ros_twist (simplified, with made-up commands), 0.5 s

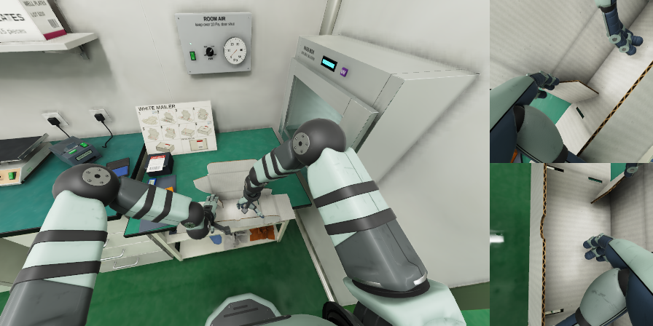R 457 -97 843, -37 -32 -87, 67 56 -49, 81, tips 13 -30 89, 18 110 89, 3 105 96, -11 111 87. L 478 57 842, 14 -2 -99, -98 16 -14, 81, tips 13 31 88, 18 -110 90, 6 -113 90, -10 -111 88. Base. Camera 133 -14 1491, 69 -12 -71, -17 -99 0

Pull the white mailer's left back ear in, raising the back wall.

right_twist: {linear: {x: 0.004, y: -0.151, z: 0.071}, angular: {x: -0.15, y: 0.14, z: 0.40}}
right_gripper: {position: 0.081}
right_thumb: {thumb_x: 0.000, thumb_y: 0.000, thumb_z: 0.000}
right_index: {index_x: 0.000, index_y: 0.000, index_z: 0.000}
right_middle: {middle_x: 0.000, middle_y: 0.005, middle_z: -0.004}
right_ring: {ring_x: 0.000, ring_y: 0.000, ring_z: 0.000}
left_twist: {linear: {x: -0.001, y: 0.000, z: 0.001}, angular: {x: 0.00, y: 0.00, z: 0.00}}
left_gripper: {position: 0.081}
left_thumb: {thumb_x: 0.000, thumb_y: 0.000, thumb_z: 0.000}
left_index: {index_x: 0.000, index_y: 0.000, index_z: 0.000}
left_middle: {middle_x: -0.007, middle_y: 0.005, middle_z: 0.000}
left_ring: {ring_x: 0.000, ring_y: 0.000, ring_z: 0.000}
cmd_vel: {linear: {x: 0.000, y: 0.000}, angular: {z: 0.000}}
